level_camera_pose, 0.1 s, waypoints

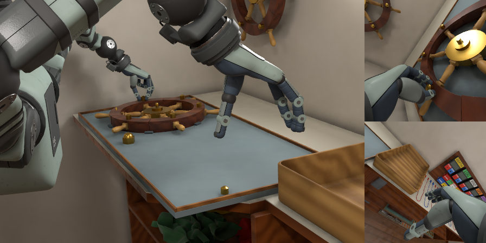R 85 197 660, 0 100 1, 98 0 20, 81, tips 13 -10 103, 18 89 104, 3 90 105, -11 90 102. L -155 378 1684, 4 100 0, -98 3 -21, 11, tips 13 -27 105, 20 -50 106, 4 -52 105, -8 -36 47. Base. Camera 438, -2 27 96, 100 7 0
R521549415500600501598500520081t500500500i500500500m500500500r500500500 L461595671504600500402503479011t500500500i500500500m500500500r500500500 B500500500

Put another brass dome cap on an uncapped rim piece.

L461594671503600501402503480014t500503500i500497500m500496500 B500500499
